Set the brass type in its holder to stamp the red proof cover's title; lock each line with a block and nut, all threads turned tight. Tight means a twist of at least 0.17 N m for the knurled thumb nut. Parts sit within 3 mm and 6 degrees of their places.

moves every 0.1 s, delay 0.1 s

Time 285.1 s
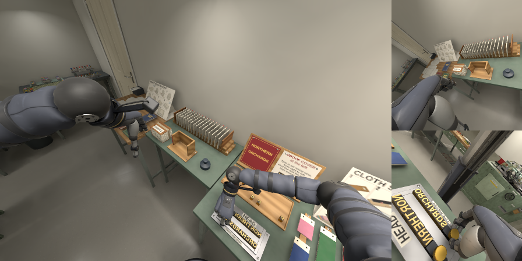C540 R536680301501600500450500413016t514531624i523562625m506561625r490540558l479540553e606601288 L455577326500600500509500400096t515512623i521394624m504394625r487393622l472396602e381548281

R501500499500555500500t507533485i497483494r499501499l500501499e532489467
R500500499500552500500t508532486i497485494m499484492
R500501500501548500500t510530487i497487495r500502499e521494469
R500500500501545501500t512529489m500484493e514506462
R499499500501542501500t515527489e507517456
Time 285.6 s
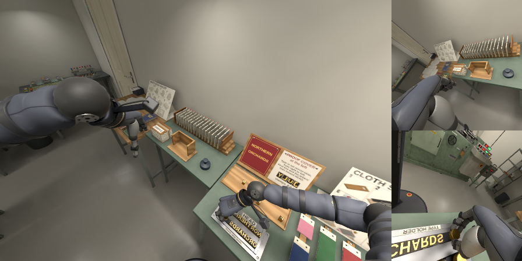C540 R536680301501600500400501493014t507532623i525560624m504562625r490542557l478542551e621597271 L455577326500600500509500400096t515512623i521394624m504394625r487393622l472396602e381548281

R500500500500540500500t515527490i497488496e501522455
R499500500500541500500t516526490i497489496
R499500500501545500500t518525490m499484493
R499500500501548500500t519525491m499485493
R499499500500552500500t518525491m500486494
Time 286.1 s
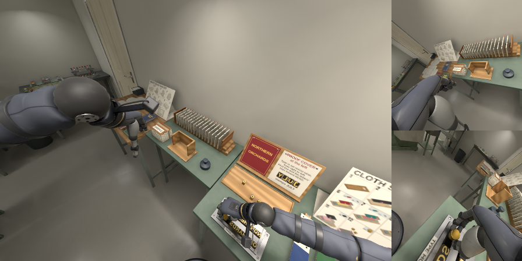C540 R536680301500600500425500566014t507532623i525560625m506562625r490543556l478542551e620609246 L455577326500600500509500400096t515512623i521394624m504394625r487393622l472396602e381548281

R500499500500552499500
R500499500500543499500t519524491
R498499498500530499500i496487495m499489495
R496499498500515500500t518521492i496485495m499494497
Rm500498499
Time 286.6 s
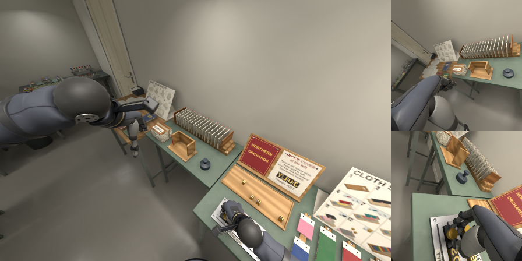C540 R537680302500600500496500600010t510534623i525563625m506555623r490543556l478542551e596627220 L455577326500600500509500400096t515512623i521394624m504394625r487393622l472396602e381547281

Rt516519493i497484494m500501500
Rt516518493m500501501
R499500500500500500500
hold
Rt514517493m500497498
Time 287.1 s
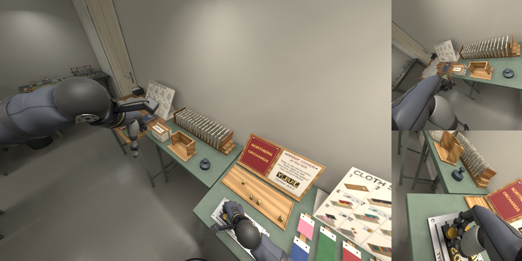C540 R538680301500600501500499600009t512535623i524563625m506554623r490543556l478542551e595628219 L455577326500600500509500400096t515512623i521394624m504394625r487393622l472396602e381547281

hold
R500500500500500500500
hold
Rt511516494m500502501
hold
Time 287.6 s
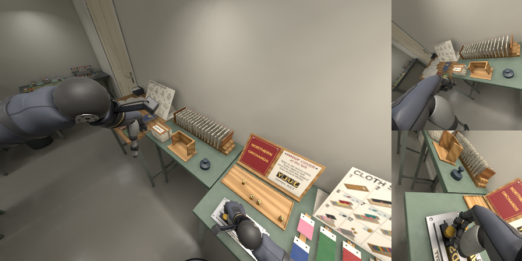C540 R539680302501600501500499600006t516535623i524562625m506550620r490543556l478542551e595627219 L455577326500600500509500400096t515512623i521394624m504394625r487393622l472396602e380548281

Rt509514495i497486495m500502501
R493499500499499501500t504506498i499494498m500501500
R489499499499498501500t500499500i501500500
R488498499499497501500t501498500i501502500m500502500
R490498498500497501500t503498500i500503500m500503500
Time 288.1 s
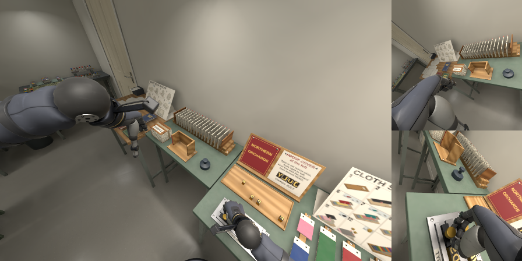C540 R537680301501600500499500600010t512533623i524564626m506551620r490543556l478542551e595628219 L455577326500600500509500400096t515512623i521394624m504394625r487393622l472396602e380548281

R493498499500496501500t503498500i500503500m500504501
R494498499500495501500t503499500i500501500m501508502r500499502l500499501
R494497500500486501500t502495501i500503500m501514504r500498504l500499504
R494496500500474500500t501494501i500502500m501517504r500499503l500499503
R494497500500460500500t500496501i500501500m501516504r500499506l501499506
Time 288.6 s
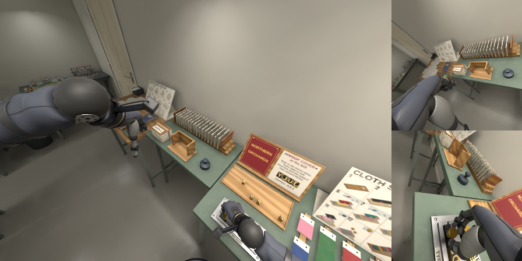C540 R536679301500600501482499598024t516528624i524569626m506563623r490541559l478540554e599626222 L455577326500600500509500400096t515512623i521394624m504394625r487393622l472396602e381548281

R498500500499449500500t499501501i500498500m500505502r500499507l501499505
R502502500499450500500t499506500i500489500m500490501
R503503501500460501500i500494500m500487500
R502502501500476501500t500506500i500493500m500493499
R501500500500493500500t500502499i499497499
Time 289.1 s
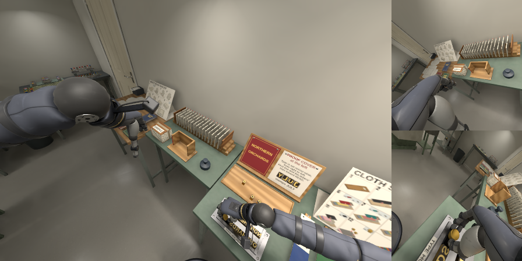C540 R535680301500600501418500557020t515528625i524563626m507563626r490540566l479539559e620608247 L455577326500600500509500400096t515512623i521394624m504394625r487393622l472396602e380547280

R500500499499506500500t501517494i498489496m499493496r500500498l500500499
R500500499499515500500t502529488i497483493m499486493r500500497l500500497
R500500499500526500500t503525491i498485495m499488495r500500497l501500497
R500500500501537500500t505526491m500487495r500500497
R500500500500543500500t507529488i497484494m499485494r500500497l501501498
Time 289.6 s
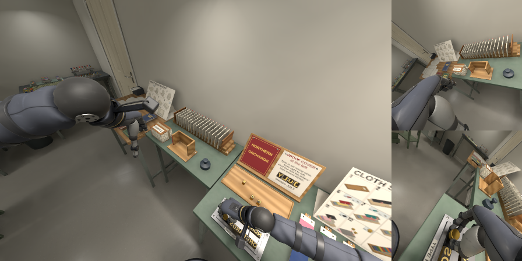C540 R536680301500600500436500577016t511531624i525560625m506563625r490540563l479539556e618611242 L455577326500600500509500400096t515512623i521394624m504394625r487393622l472396602e381547281

R500499500500545499500t510532486i496484493m499484492r500500497l500500498
R501500501500538499500t513531487m499482492r500500497l500500498e452529462
R502499501501528499500t516527489i495487495m500483492r500500497l500500498
R503499501501516499500t519525490i496489496l500501498
R504499501500506499500t521524491i496490496r500501498l500501498
